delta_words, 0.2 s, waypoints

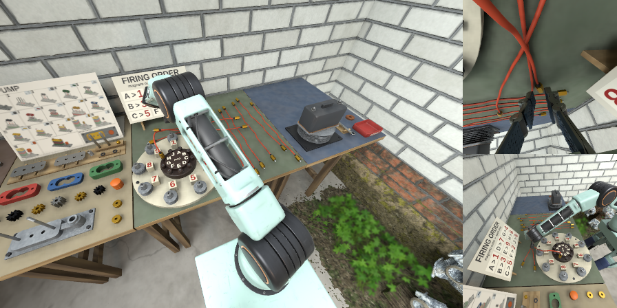R -152 545 718, 55 69 46, -64 0 77, 22. Base. Camera 591, 0 76 65, 100 0 0

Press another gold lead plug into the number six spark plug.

R right 7 away 7 tipaway 0 B500500500
